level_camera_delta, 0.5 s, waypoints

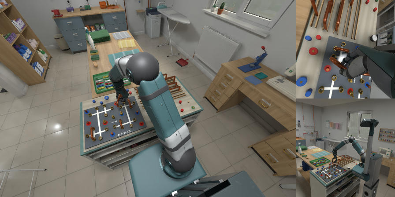R -218 654 525, -59 80 9, 79 60 -13, 10, tips 15 34 124, 24 59 125, 7 60 125. Base. Head -21 51. Camera 792, 0 78 62, 100 0 0

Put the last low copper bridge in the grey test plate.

R382528461501444500490t501507498i499496499m500496499 B500500500
